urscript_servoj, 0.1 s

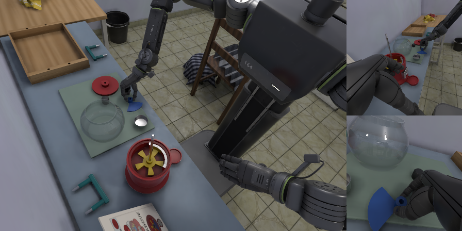R joints 64 80 -114 109 -9 -23 133, 424 -349 809, 14 38 -91, 94 -34 0, 9, tips 12 22 105, 13 51 106, 6 36 62, -9 34 55, -18 33 50. L joints 100 76 -110 124 127 -46 -10, 364 162 1041, -43 -38 -82, -65 76 0, 81, tips 13 10 103, 18 -89 104, 3 -90 105, -11 -90 102, -24 -88 86. Torso joints 764. Base. Camera 704 176 1528, -45 -39 -80, -80 59 16
servoj([1.1149, 1.3939, -1.9962, 1.9093, -0.1564, -0.4075, 2.3138]) # right
rq_move(227) # right
set_thumb([0.012, 0.022, 0.105]) # right
set_index([0.013, 0.051, 0.106]) # right
set_middle([0.006, 0.036, 0.062]) # right
set_ring([-0.009, 0.034, 0.055]) # right
set_little([-0.018, 0.033, 0.050]) # right
servoj([1.7473, 1.3335, -1.9253, 2.1711, 2.2180, -0.7970, -0.1687]) # left
rq_move(0) # left
set_thumb([0.013, 0.010, 0.103]) # left
set_index([0.018, -0.089, 0.104]) # left
set_middle([0.003, -0.090, 0.105]) # left
set_ring([-0.011, -0.090, 0.102]) # left
set_little([-0.024, -0.088, 0.086]) # left
set_torso([0.764])
set_base([0.000, 0.000, 0.0000])

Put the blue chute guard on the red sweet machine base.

servoj([1.1187, 1.3957, -1.9976, 1.9131, -0.1498, -0.4089, 2.3073]) # right
rq_move(255) # right
set_thumb([0.014, 0.042, 0.099]) # right
set_index([0.016, 0.034, 0.099]) # right
set_middle([0.006, 0.036, 0.060]) # right
set_ring([-0.009, 0.034, 0.053]) # right
set_little([-0.018, 0.033, 0.048]) # right
set_base([0.000, 0.000, -0.0001])
